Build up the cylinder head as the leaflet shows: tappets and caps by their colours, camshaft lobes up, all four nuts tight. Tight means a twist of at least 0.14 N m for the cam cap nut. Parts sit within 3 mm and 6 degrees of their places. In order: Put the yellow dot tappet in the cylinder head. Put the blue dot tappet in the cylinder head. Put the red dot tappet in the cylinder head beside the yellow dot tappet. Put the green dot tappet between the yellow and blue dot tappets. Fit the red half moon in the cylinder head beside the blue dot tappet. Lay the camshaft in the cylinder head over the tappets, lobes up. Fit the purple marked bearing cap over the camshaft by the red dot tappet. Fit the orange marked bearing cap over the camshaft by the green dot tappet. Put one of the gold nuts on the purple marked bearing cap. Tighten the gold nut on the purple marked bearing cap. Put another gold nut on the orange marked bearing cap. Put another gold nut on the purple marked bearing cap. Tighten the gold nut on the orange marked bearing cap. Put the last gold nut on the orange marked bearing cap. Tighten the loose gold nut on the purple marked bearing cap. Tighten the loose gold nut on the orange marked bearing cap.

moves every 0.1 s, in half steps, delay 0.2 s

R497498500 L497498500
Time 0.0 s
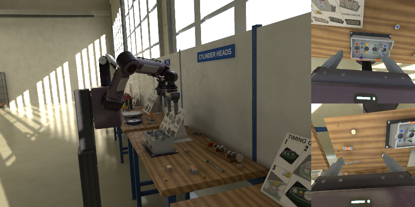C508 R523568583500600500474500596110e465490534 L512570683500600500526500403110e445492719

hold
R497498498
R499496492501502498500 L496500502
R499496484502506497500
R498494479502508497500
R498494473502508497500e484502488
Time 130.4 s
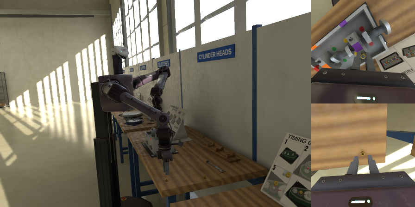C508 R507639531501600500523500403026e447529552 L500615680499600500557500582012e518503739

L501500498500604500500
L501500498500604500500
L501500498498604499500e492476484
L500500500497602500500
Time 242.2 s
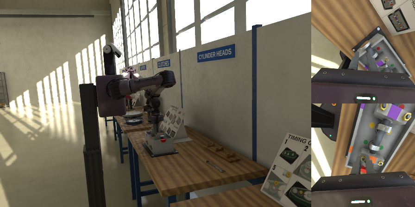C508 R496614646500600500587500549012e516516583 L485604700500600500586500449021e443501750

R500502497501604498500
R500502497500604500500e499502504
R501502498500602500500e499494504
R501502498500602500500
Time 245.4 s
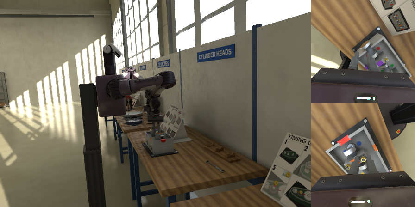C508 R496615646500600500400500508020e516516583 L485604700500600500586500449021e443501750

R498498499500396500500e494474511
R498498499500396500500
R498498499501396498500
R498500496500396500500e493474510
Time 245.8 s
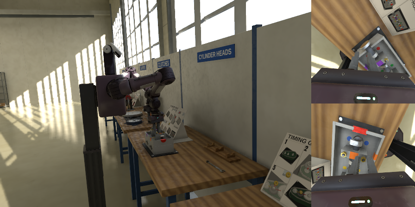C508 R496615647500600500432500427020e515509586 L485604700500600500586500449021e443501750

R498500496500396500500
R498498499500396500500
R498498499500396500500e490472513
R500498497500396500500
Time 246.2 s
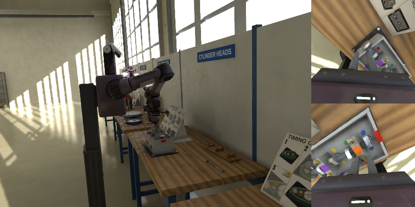C508 R496615646500600500495500400020e514505587 L485604700500600500586500449021e443501750

R498498499500396500500
R497500498500396500500e488472513
R500500497500396500500
R498498499500394500500
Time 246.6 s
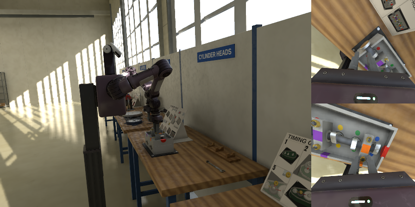C508 R496615647500600500568500427020e511499590 L485604700500600500586500449021e443500750

R498498499502396501500
R498498496502396501500e481472518
R500498497500396500500
R498498499500396500500e490488513
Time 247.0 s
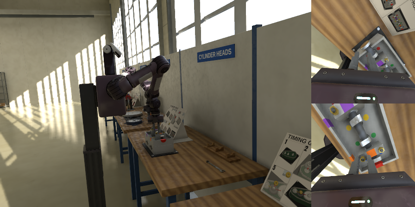C508 R496615647500600500600500508020e507491595 L485604700500600500586500449021e443501750

R498500499500396500500e498498503
R498500496500396500500e500502500
R498498496500396500500e499500502
R498498499500402500480
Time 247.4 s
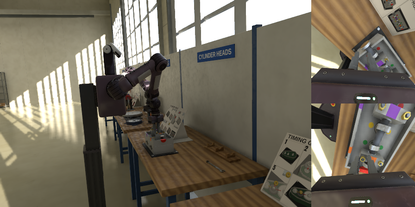C508 R496615647500600500571500570020e505489597 L485604700500600500586500449021e443501750

R498500499500436500500
R498500499500474500500
R498498496
hold
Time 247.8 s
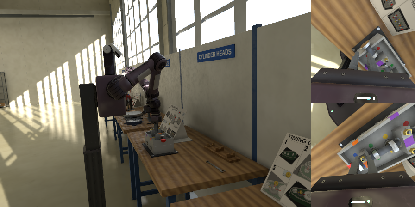C508 R496615647500600500520500598019e504488598 L485604700500600500586500449021e443501750

hold
hold
hold
R500498497500542500500
R500498497500586500500
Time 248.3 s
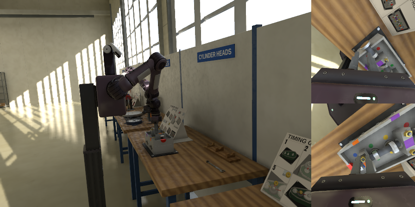C508 R496615647500600500519500598012e503487598 L485604700500600500586500449021e443501750

R500498497501600498500
R500498497501600498500
R500498497500602500500e516524482
R500498497500602500500
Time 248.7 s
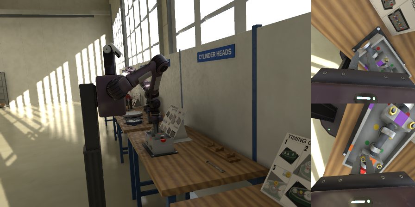C508 R495615647500600500572500569012e507491595 L485604700500600500586500449021e443501750

R500498497501602498500
R500498497501602498500
R500498497501600498500e512524487
R501498498501600498500
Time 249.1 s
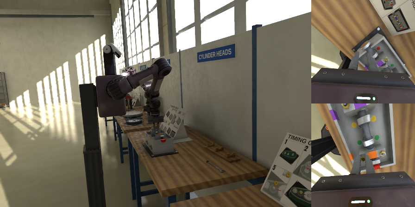C508 R495615647500600500600500498012e510497591 L485604700500600500586500449021e443501750

R501498498500602500500
R501498498500602500500e508524489
R501498498501600498500
R502498497501600498500
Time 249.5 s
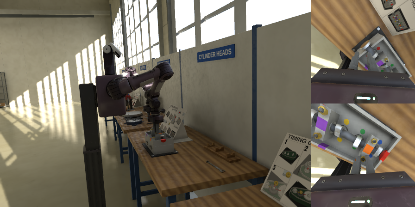C508 R495615647499600500570500429012e513503588 L485604700500600500586500449021e443501750

R502498497501602498500
R502498497501602498500e505520494
R502498497500602500500
R502498497498602499500
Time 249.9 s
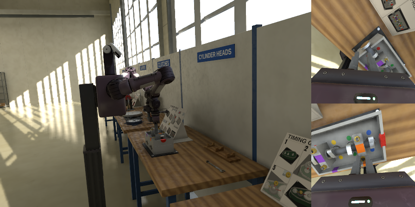C508 R495615647500600500491500400012e515510585 L485604700500600500586500449021e443501750

R501498496498602499500
R501498496501602498500e503520492
R501498496500600500500
R501498496500600500500
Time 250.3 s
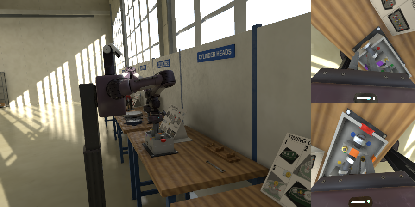C508 R495615647500600500423500436012e516515583 L485604700500600500586500449021e443501750

R501498496498602499500e500498503
R501498496498602499500e498490509
R501498496500600500500
R499498494500594500510
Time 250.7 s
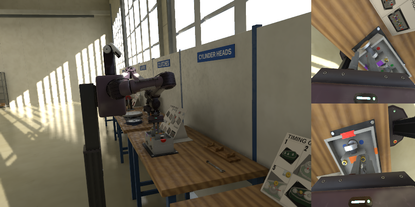C508 R495615647500600500400500498012e517517582 L485604700500600500586500449021e443501750

R499498494500558500508
R499498494500520500500
hold
R496500499500492500500e498492509
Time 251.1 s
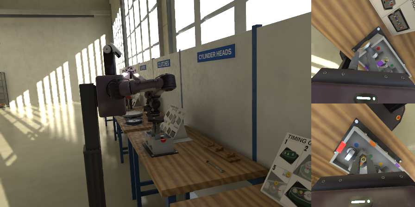C508 R496615646500600500414500551022e517520581 L485604700500600500586500449021e443501750

R497500500500454500500e498484509
R498498499500414500500
R498498499500398500500
R497498498500396500500e497478508
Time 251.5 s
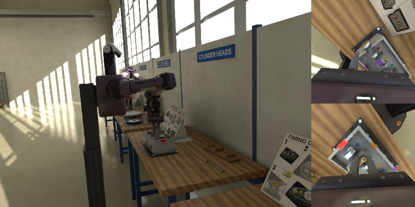C508 R496615647500600500402500520020e517517582 L485604700500600500586500449021e443500750

R497498498500396500500
R500500497501396498500e493474512
R498500499500396500500
R498498499500396500500
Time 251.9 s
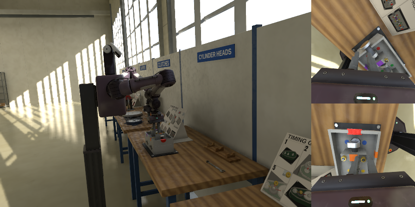C508 R496615647500600500412500452020e516514584 L485604700500600500586500449021e443501750

R500498497500396500500
R498498496500396500500e492472511
R498498499500394500500
R498498499500394500500
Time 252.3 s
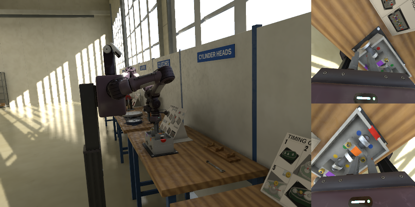C508 R496615646500600500483500401020e514507587 L485604700500600500586500449021e443501750

R497500498500396500500e490474513
R498500496500396500500
R500498497500396500500
R498498499502396501500e488472513
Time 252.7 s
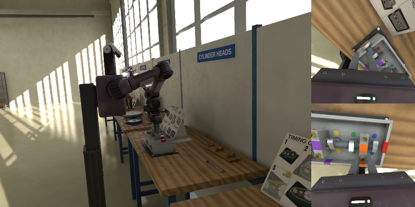C508 R496615647500600499559499419020e512501590 L485604700500600500586500449021e443501750

R498498499502396501500
R498498499500396500500
R498498496500396500500
R500498497500396500500e483474520
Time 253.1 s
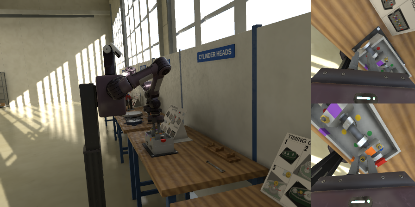C508 R496615647500600500599500486020e509495593 L485604700500600500586500449021e443501750

R498498499500396500500
R497500498500396500500
R498500496500396500500e495496506
R500498497500396500500
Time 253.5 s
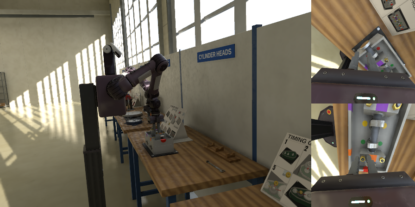C508 R496615647500600500585500553020e506490596 L485604700500600500586500449021e443501750

R500498497502396501500e501502498
R498498499500402500480
R498500499500436500500
R497500498500474500500
